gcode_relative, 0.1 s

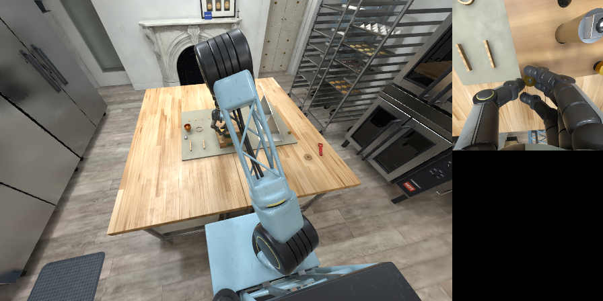R 760 50 1086, 0 0 -100, -20 -98 0, 17, tips 0 -17 174, 30 1 175, 0 23 178, -30 -6 172. Base. Camera 16 186 1791, 62 -14 -77, -22 -98 0

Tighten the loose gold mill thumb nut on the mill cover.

G91 G1 X0.3 Y0.8 Z0.0 A0.4 B0.0 C-5.7 S1.9
